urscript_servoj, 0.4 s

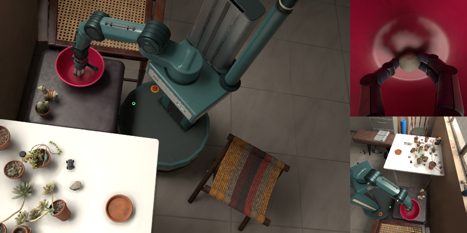R joints 64 0 103 63 -1 11 -89, 259 -415 472, 2 -5 -100, 90 43 0, 27, tips 0 -21 122, 10 20 123, -10 21 123. Torso joints 581. Camera 716 344 2061, -39 -17 -91, -74 65 20
servoj([1.1237, -0.0018, 1.8047, 1.0980, -0.0163, 0.1872, -1.5508])
rq_move(189)
set_thumb([0.000, -0.021, 0.122])
set_index([0.010, 0.020, 0.123])
set_middle([-0.010, 0.021, 0.123])
set_torso([0.581])

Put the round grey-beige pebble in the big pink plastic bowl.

servoj([1.1263, -0.0050, 1.8050, 1.0936, -0.0137, 0.1925, -1.5613])
rq_move(185)
set_thumb([0.000, -0.022, 0.122])
set_index([0.010, 0.022, 0.123])
set_middle([-0.010, 0.022, 0.123])
